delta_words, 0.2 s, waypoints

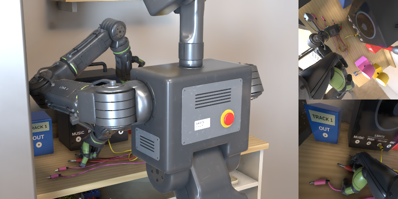R -250 628 1514, -39 92 -7, -16 1 99, 32, tips 16 15 108, 16 79 109, 6 44 74, -9 40 66, -21 39 59. L -32 318 1565, 70 41 58, 44 -89 10, 13, tips 17 -27 106, 17 -67 108, 6 -44 74, -10 -40 66, -21 -39 60. Base. Camera 627, 0 25 97, 100 0 0

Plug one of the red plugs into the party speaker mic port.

R down 5 away 1 tipaway 0 close 6t501505499i501496499m500500500r500500500l500500500 L right 0 tipaway 0 open 1t500500500i500499500m500500500r500500500l500500500 B500500500
